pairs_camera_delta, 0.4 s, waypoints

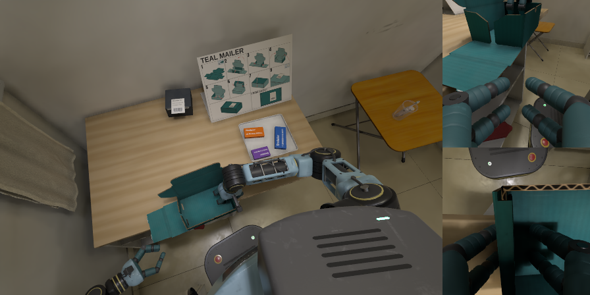R 26 194 887, -6 45 89, -93 30 -22, 29, tips 19 -23 131, 19 23 131, -19 23 131, -19 -23 131. L -230 388 815, 72 -42 55, 65 68 -33, 16, tips 19 18 130, 19 -15 129, -19 -15 129, -19 15 129. Base. Camera 1701, -1 -43 -90

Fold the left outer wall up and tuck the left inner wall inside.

R: position x=+0 y=+4 z=+6 rotation rx=-0.4 ry=-0.5 rz=+0.4 grip=+3 thumb thumb_x=+0 thumb_y=-3 thumb_z=+1 index index_x=+0 index_y=+0 index_z=+0 middle middle_x=+0 middle_y=+0 middle_z=+0 ring ring_x=+0 ring_y=-6 ring_z=+1 | L: position x=-10 y=-10 z=+47 rotation rx=-0.9 ry=-2.9 rz=-4.3 grip=+10 thumb thumb_x=+0 thumb_y=+4 thumb_z=+1 index index_x=+0 index_y=-7 index_z=+2 middle middle_x=+0 middle_y=-7 middle_z=+2 ring ring_x=+0 ring_y=+7 ring_z=+2 | base forward=+0 left=+0 turn_left=+0.0
